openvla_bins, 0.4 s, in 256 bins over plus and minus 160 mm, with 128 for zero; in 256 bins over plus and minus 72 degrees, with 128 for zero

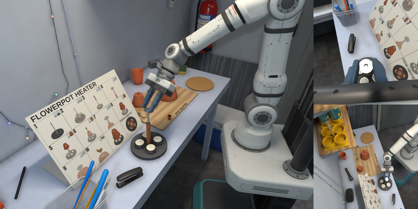R -33 10 838, -48 88 5, -69 -41 60, 28. Camera 1500, 0 -82 -57

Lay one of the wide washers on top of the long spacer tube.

128 132 130 128 128 128 43
